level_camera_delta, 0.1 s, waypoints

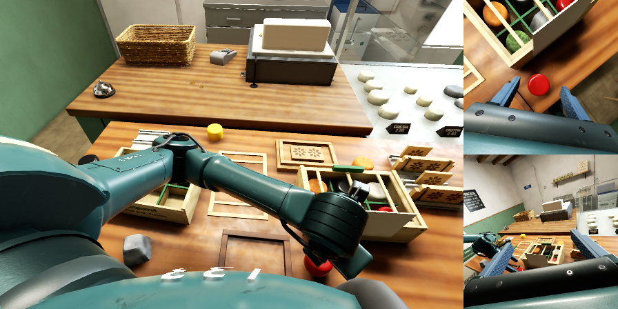R 472 191 51, -36 7 93, 93 5 36, 110. L 189 445 174, 32 92 22, 56 0 -83, 77. Base. Head 30 46. Camera 1399, 0 72 70, 100 0 0

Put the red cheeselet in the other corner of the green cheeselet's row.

R500500500 L500521501501499500494 B500500500
